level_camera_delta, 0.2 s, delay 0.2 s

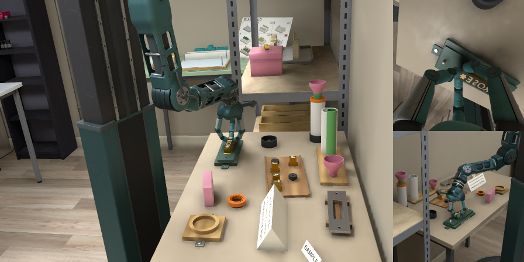R 68 600 1434, -3 99 13, -23 12 -97, 11, tips 0 -3 149, 16 9 152, -17 10 152. Base. Camera 647, -4 36 93, 99 10 0

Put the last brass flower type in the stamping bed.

R499503501499500494489t500503499i489496495m512496495 B500500500
